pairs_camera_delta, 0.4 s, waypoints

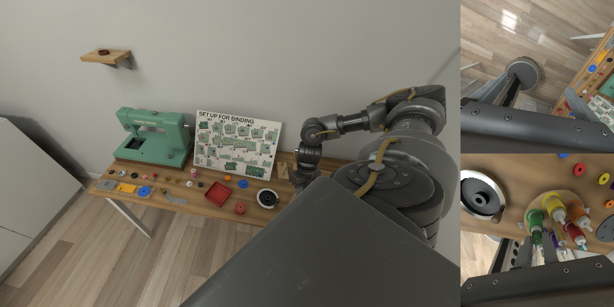R 298 171 715, 9 85 52, 94 -24 23, 19. L -425 180 194, 0 68 73, -1 -73 68, 110. Base. Camera 746, 0 -68 -73

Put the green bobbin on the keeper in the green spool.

R: position x=+0 y=+6 z=+6 rotation rx=+0.0 ry=+0.0 rz=+0.0 grip=-9 | L: position x=+0 y=+0 z=+0 | base forward=+0 left=+0 turn_left=+0.0
